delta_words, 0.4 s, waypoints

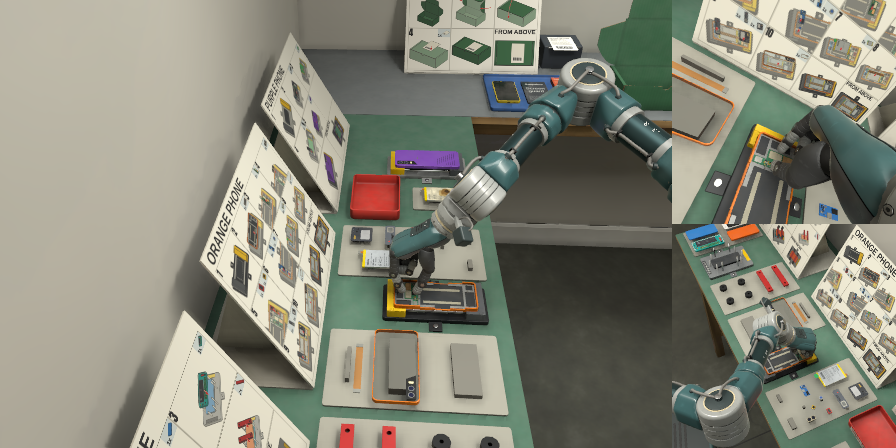R 120 795 889, 0 99 -10, -98 2 20, 3, tips 15 34 125, 16 60 126, 6 43 72, -10 40 65, -21 39 58. Base. Camera 833, -1 59 81, 100 2 0

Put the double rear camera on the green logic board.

R up 6 open 1t500500500i500500500m500500502r500500501l500500501 B500500500
